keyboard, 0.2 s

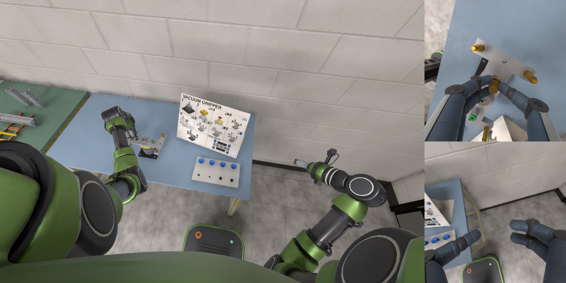R 397 637 277, 23 80 56, 93 -1 -37, 44, tips 0 -31 129, 12 30 131, -12 30 131. L -448 820 543, 2 100 -9, -19 9 98, 9, tips 0 13 145, 12 -13 147, -12 -13 147. Base. Camera 969, 0 85 52, 100 0 0

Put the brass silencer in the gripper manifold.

R> x1 L> d1 r1 x9
